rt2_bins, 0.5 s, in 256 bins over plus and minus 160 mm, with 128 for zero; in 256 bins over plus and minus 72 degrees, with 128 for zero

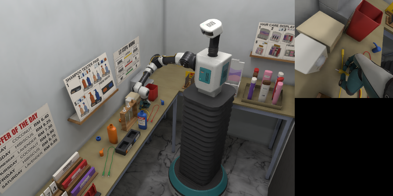R 231 -482 25, 41 -9 -91, -90 -22 -38, 1, tips 18 34 106, 20 55 108, 6 45 63, -10 42 56, -22 42 51. Base. Camera 1381 675 1264, -60 -56 -57, -66 75 -4

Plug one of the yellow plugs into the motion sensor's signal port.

0 131 118 128 128 127 128 255 128 128 128 128 128 128 128 128 128 128 128 128 128 128 128 128 128 128
